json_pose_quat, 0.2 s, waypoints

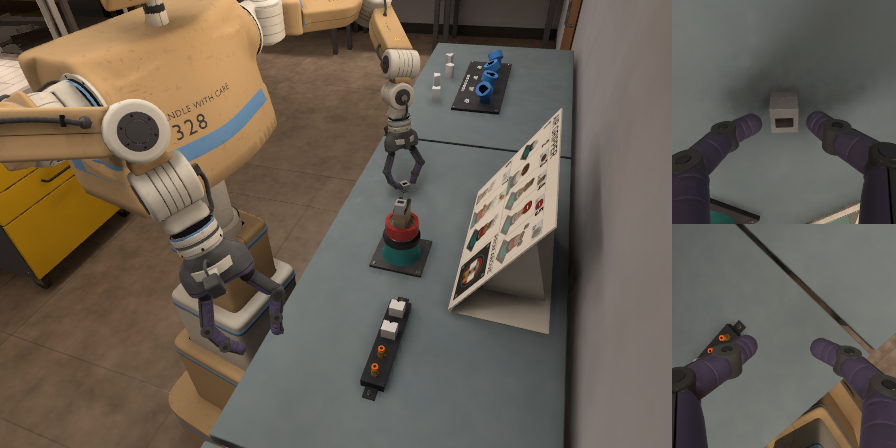R 453 -329 255, 41 -5 -91, -59 -77 -23, 39, tips 0 -28 146, 0 28 147. L 347 376 31, 16 -12 -98, 58 82 -1, 33, tips 0 25 146, 0 -24 147. Base. Camera 788 -593 780, -44 63 -64, 85 52 -7
{"right": {"position": [0.453, -0.329, 0.255], "rotation": [0.049, -0.919, 0.333, -0.206], "gripper": 0.039, "thumb": [0.000, -0.028, 0.146], "index": [0.000, 0.028, 0.147]}, "left": {"position": [0.347, 0.376, 0.031], "rotation": [0.095, 0.301, 0.948, -0.033], "gripper": 0.033, "thumb": [0.000, 0.025, 0.146], "index": [0.000, -0.024, 0.147]}, "base": [0.000, 0.000, 0.000]}

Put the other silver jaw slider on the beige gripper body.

{"right": {"position": [0.452, -0.330, 0.254], "rotation": [0.051, -0.918, 0.333, -0.209]}, "left": {"position": [0.347, 0.376, 0.025], "rotation": [0.098, 0.302, 0.948, -0.028], "gripper": 0.023, "thumb": [0.000, 0.021, 0.145], "index": [0.000, -0.018, 0.145]}, "base": [0.000, 0.000, 0.001]}
